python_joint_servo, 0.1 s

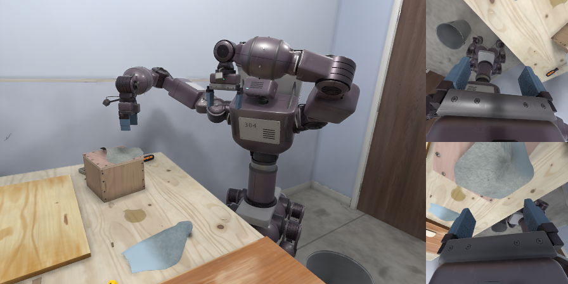R joints 65 118 -40 109 -66 86 -96, 536 -503 1094, -1 0 -100, -91 -41 1, 94. L joints 137 43 -72 96 -61 98 -93, 551 -55 1225, 0 0 -100, 0 -100 0, 94. Torso joints 147. Camera 1365 260 1349, -88 -38 -29, -41 91 3
right.servo_j([1.128, 2.059, -0.698, 1.907, -1.154, 1.493, -1.680])
right.gripper.move(0.094)
left.servo_j([2.395, 0.743, -1.262, 1.670, -1.067, 1.714, -1.624])
left.gripper.move(0.094)
torso.move(0.147)

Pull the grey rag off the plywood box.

right.servo_j([1.118, 2.042, -0.695, 1.895, -1.175, 1.496, -1.641])
left.servo_j([2.395, 0.743, -1.262, 1.671, -1.067, 1.715, -1.623])
